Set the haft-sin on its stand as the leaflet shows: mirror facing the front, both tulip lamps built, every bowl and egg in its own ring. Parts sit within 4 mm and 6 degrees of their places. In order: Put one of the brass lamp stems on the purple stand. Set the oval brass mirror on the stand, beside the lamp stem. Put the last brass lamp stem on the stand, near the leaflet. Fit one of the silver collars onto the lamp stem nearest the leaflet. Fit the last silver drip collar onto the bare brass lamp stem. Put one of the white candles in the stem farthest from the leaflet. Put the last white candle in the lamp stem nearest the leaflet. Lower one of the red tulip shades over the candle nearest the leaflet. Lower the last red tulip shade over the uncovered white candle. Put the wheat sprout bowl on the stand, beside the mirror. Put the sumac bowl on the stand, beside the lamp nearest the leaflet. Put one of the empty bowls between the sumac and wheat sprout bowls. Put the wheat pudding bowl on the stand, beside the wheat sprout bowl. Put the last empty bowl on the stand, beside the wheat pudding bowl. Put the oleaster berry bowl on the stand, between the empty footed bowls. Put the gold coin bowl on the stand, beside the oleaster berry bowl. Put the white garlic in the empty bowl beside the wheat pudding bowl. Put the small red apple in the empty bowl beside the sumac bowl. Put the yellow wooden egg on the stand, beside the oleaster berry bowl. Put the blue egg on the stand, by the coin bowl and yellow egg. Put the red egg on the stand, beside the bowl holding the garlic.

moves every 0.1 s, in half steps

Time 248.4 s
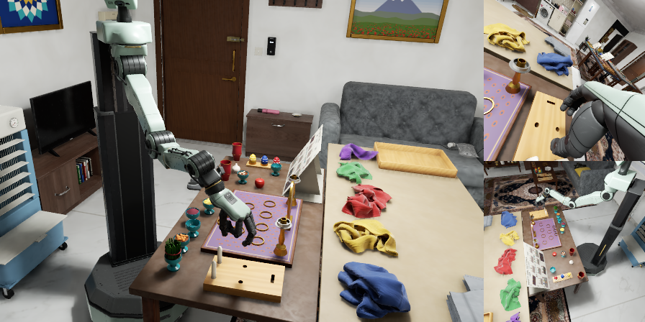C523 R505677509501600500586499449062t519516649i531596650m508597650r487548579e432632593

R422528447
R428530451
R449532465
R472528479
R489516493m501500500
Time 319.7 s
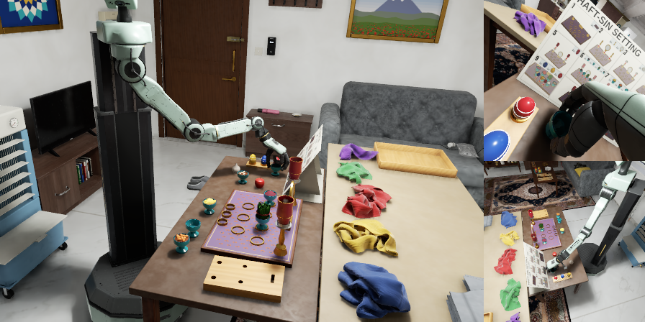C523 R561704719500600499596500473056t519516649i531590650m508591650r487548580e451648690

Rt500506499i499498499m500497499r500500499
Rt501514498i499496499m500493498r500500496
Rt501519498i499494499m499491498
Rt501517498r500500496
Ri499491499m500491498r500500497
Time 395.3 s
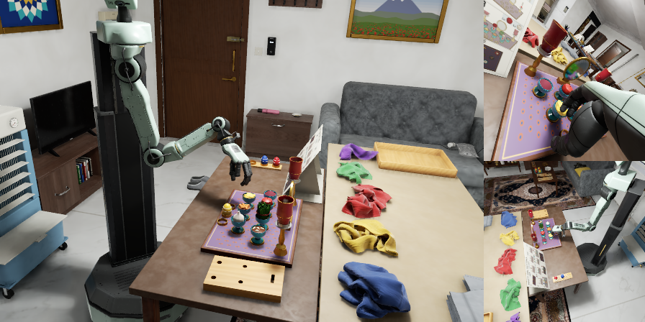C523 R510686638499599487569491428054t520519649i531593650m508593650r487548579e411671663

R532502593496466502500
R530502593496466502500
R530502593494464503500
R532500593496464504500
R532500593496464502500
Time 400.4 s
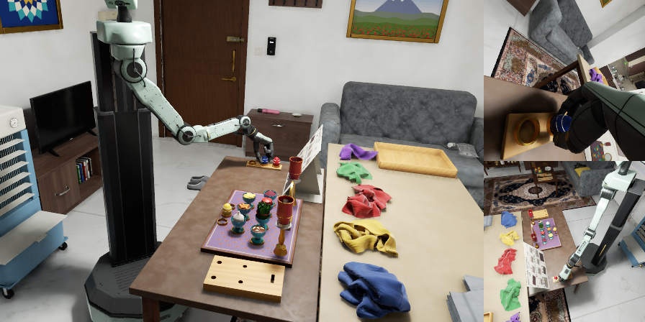C523 R546705745521594473580500560033t519529649i531581650m508579650r487548575e440654695

Rr500500497
Rm500495499r500501497
Rt500511498r500501497
R500496500r500501497
R500482500i500493498r500501497
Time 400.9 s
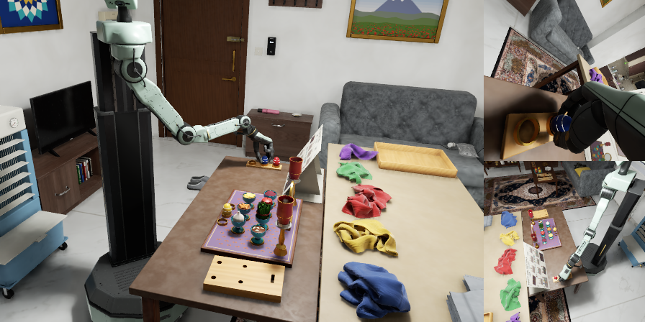C523 R546705745520594473580500560032t519529649i530581650m508579650r487550570e440654695

R498466496r500501497
R486460479t501512497m500495498r500501498
R472464455r500502499
R458474432498498502500t501513497
R449482417498496502500t501514497
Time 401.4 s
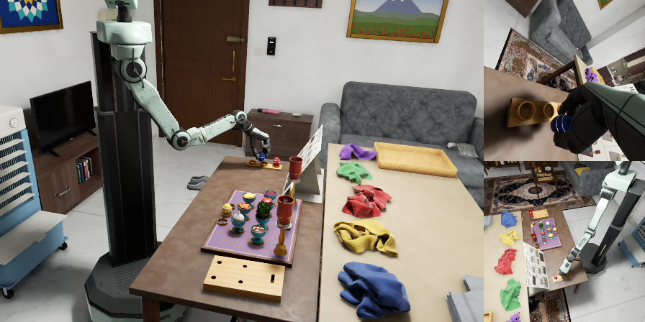C523 R539696734521594473579500561032t519529648i531580650m508579650r487552568e434659689

R446490409
R444496409500498502500
R444498409498498502500
R446500409498498502500
R448500407498498502500
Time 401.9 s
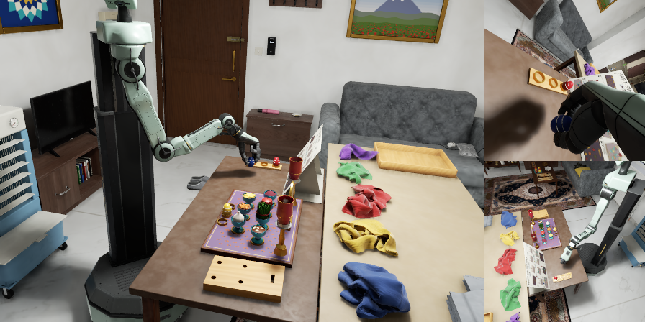C523 R524694709522594474578500563032t518529648i531581650m508579650r487552568e417669675

R450500405498498502500
R455500403500498502500
R459500402500498502500
R463500400498498502500
R465500398498498502500
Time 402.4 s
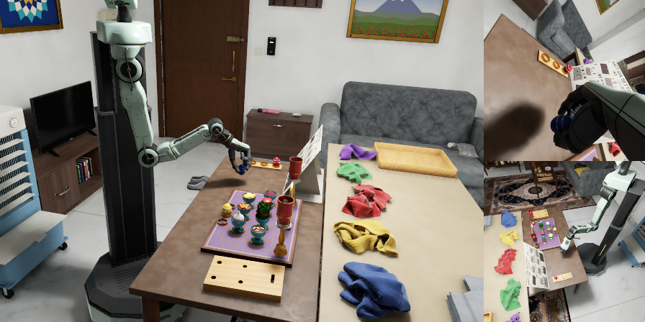C523 R512694682522594475576500565032t518529648i531581650m508579650r487552568e403673665

R469500397498498500500
R473500395498498500500
R477500396498498502500
R481498396498498502500
R484498394498498502500t502513497i498493498m500495498
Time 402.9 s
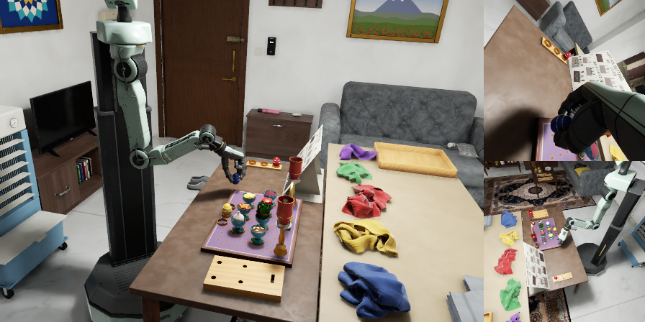C523 R505693654524594475574499567032t518529648i531581650m508579650r487552568e396674661

R486500392498498502500
R488502392498498502500
R488502394498498502500
R489506397498498502500
R489512405498498500500
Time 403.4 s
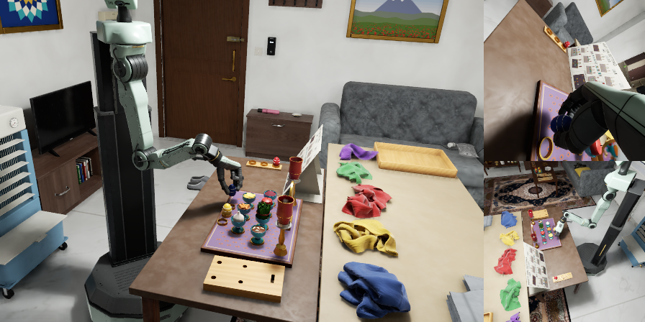C523 R502694625524594475572500570032t519529648i531581650m508579650r487552568e401673656

R492518429
R494522457500500502500
R498514482
hold
R500500500
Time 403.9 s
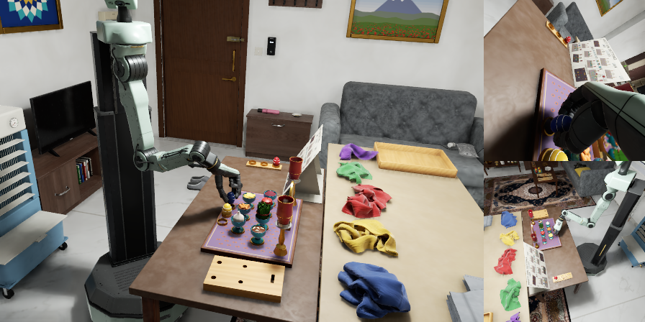C523 R501698617524594476571500570032t519529648i531581650m508579650r487552568e403672652

R500500500498500500500
hold
hold
R500502500498500500500
R500506500
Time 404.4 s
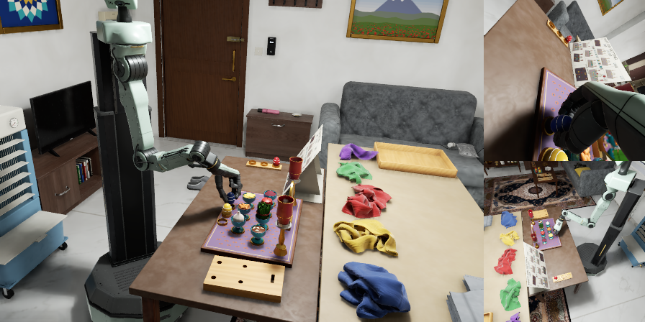C523 R501698616524594474571501570032t519529648i531581650m508579650r487552568e403672653

R502508500498500498500
R500510500
R500512500
R500510500
R500510500
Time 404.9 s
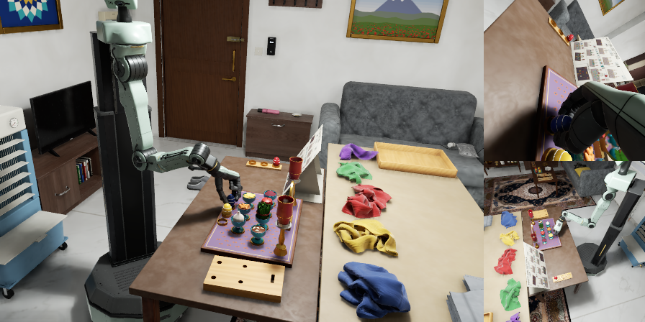C523 R501701616525593474571501570032t519529648i531581650m508579650r487552568e402673653

R500512500
R498512500
R498508500
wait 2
R500500500t501511498i499494499m500496499
R500502500t500504500i500498500m500499500
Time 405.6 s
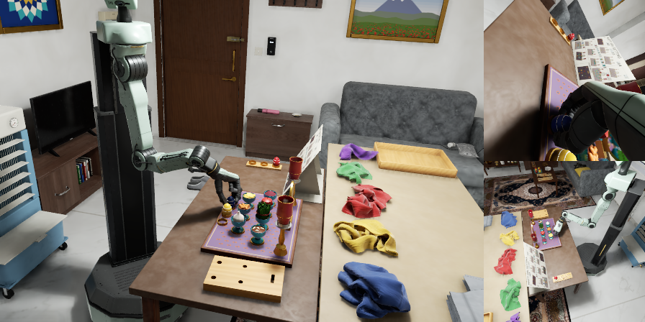C523 R501703616525593474571501570032t519529648i531581650m508579650r487552568e401673654

Rt500499500i500501500m500501500
hold
R500500500t500499500i500501500m500501500
R502498500i500501500m500501500
R502496500t500498500i500503500m500503500
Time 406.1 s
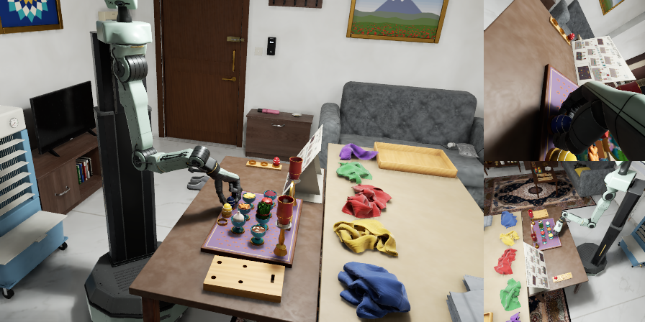C523 R501703616525593474571501570036t519526649i531582650m508580650r487552568e401673654

R500492500t501494500i500506500m500508500r500499503
R500476500t501494500i500507500m500510500r500497507
R500460500t501496500i500506500r500497508
R500450502t500499500r500498508
R503446508t500501500
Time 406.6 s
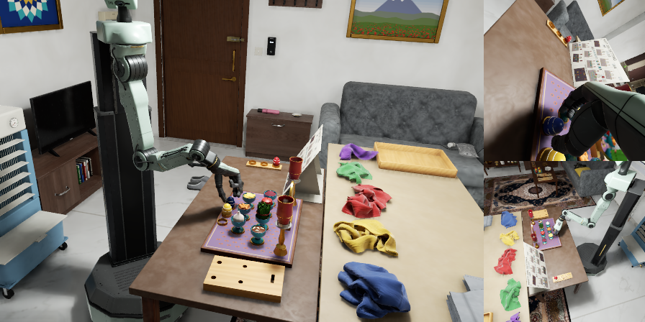C523 R501695617525593473571501570051t519521649i531590650m508591650r487549576e403672652

R517454534500502502500r500500503
R531466559
R539478578502502500500r500500501
R544488588
R546496593500502500500
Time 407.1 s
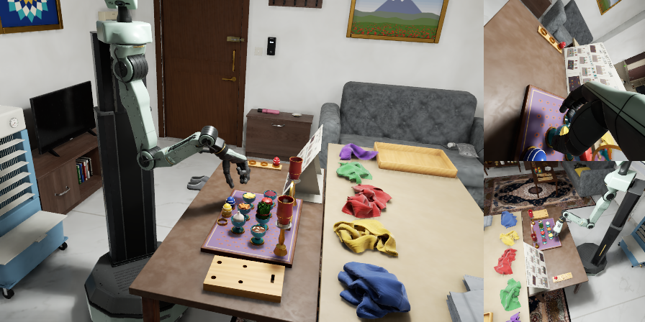C523 R509687633523594473573501569050t519522649i531591650m508591650r487549579e408672654

R546498593500504498500
R546500595502504498500
R546500595
R546500593502502498500
R546502593
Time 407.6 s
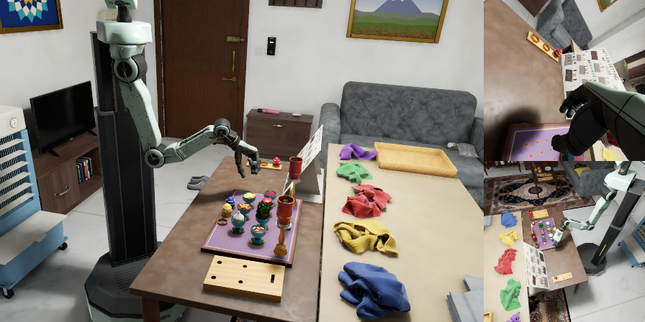C523 R522687659522594473575501566050t519522649i531591650m508591650r487549579e414671660

R546502593500502498500
R546500593500502498500
R546500595502502498500
R546500593502502498500
R546502593502502498500
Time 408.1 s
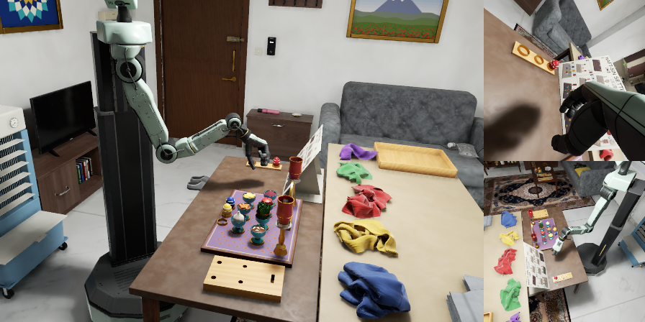C523 R535687686522594472577501564050t519522649i531591650m508591650r487549579e425667668

R546502593502502498500
R548500593500502500500
R548500593500502500500
R546500593502502498500
R546502593502502498500
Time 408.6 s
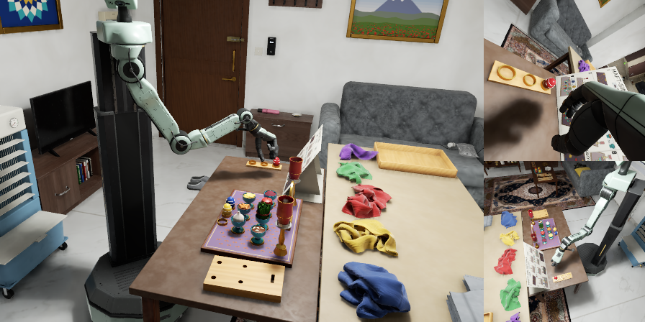C523 R548687712520594472578502562050t519522649i531591650m508591650r487549579e438659680

R546502593502502498500
R546504593502502498500
R546508591502502498500
R543514582500502498500
R531520559
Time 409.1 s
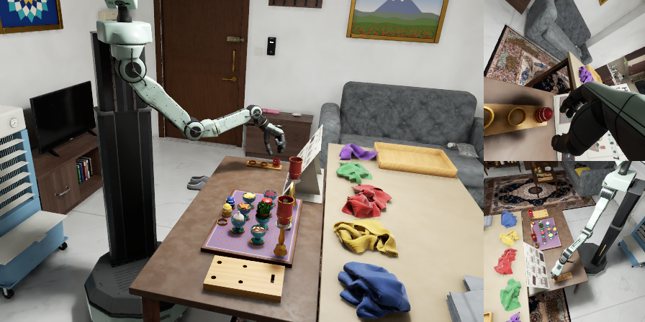C523 R561689737519594471580502560050t519522649i531591650m508591650r487549579e451646694

R519522536502500498500
R509516513
hold
hold
R500500498500500498500
